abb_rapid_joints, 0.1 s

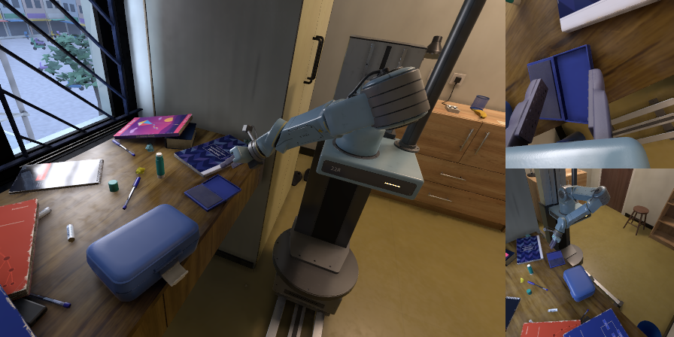R joints -4 71 -58 137 150 40 113, 323 -360 65, 5 -70 -71, -87 32 -38, 45. Torso joints 574. Base. Camera 1010 -90 527, -81 -24 -54, -35 93 11
MoveAbsJ [-4.4,71.5,-57.6,136.6,150.3,39.9,113.0], vmax, fine, tool0;
g_MoveTo 45.0;
Set_torso [574.3];
Set_base [0.0,0.0,0.0];

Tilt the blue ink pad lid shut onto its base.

MoveAbsJ [-5.6,75.2,-57.4,135.5,149.7,40.7,116.5], vmax, fine, tool0;
Set_base [-0.2,0.0,0.0];
